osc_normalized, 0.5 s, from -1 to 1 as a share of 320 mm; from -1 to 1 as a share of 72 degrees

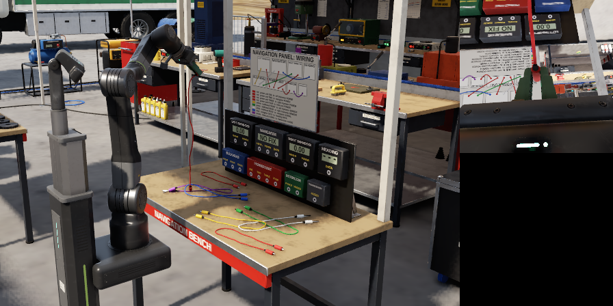R 490 171 553, 72 5 -69, -7 100 0, 12. Base. Camera -794 -1802 878, 57 77 -28, 81 -59 0

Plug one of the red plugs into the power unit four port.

[-0.009, -0.010, 0.128, 0.004, -0.020, -0.041, 1.00, 0.000, 0.000, 0.000]
